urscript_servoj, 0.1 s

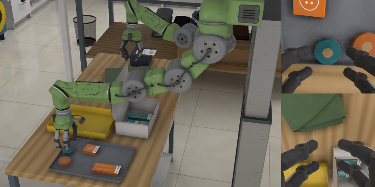R joints 19 -9 88 33 126 151 -78, 501 -306 222, 1 14 -99, -100 0 -1, 28, tips 18 -22 146, 18 22 146, -18 22 146, -18 -22 146. L joints 4 37 20 30 34 -106 -60, 646 234 57, 0 0 -100, 0 100 0, 49, tips 18 33 147, 18 -33 146, -18 -32 146, -18 33 146. Torso joints 747. Base. Camera -7 1570 1141, 21 -84 -50, -97 -24 -1
servoj([0.3314, -0.1640, 1.5441, 0.5764, 2.1929, 2.6404, -1.3671]) # right
rq_move(199) # right
set_thumb([0.018, -0.022, 0.146]) # right
set_index([0.018, 0.022, 0.146]) # right
set_middle([-0.018, 0.022, 0.146]) # right
set_ring([-0.018, -0.022, 0.146]) # right
servoj([0.0666, 0.6495, 0.3551, 0.5226, 0.5921, -1.8531, -1.0543]) # left
rq_move(155) # left
set_thumb([0.018, 0.033, 0.147]) # left
set_index([0.018, -0.033, 0.146]) # left
set_middle([-0.018, -0.032, 0.146]) # left
set_ring([-0.018, 0.033, 0.146]) # left
set_torso([0.747])
set_base([0.000, 0.000, 0.0000])

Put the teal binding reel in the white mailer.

servoj([0.3317, -0.1660, 1.5481, 0.5763, 2.1920, 2.6423, -1.3683]) # right
rq_move(198) # right
servoj([0.0655, 0.6652, 0.3002, 0.5144, 0.5539, -1.7750, -1.0903]) # left
set_middle([-0.018, -0.032, 0.147]) # left
set_base([0.000, 0.000, 0.0001])
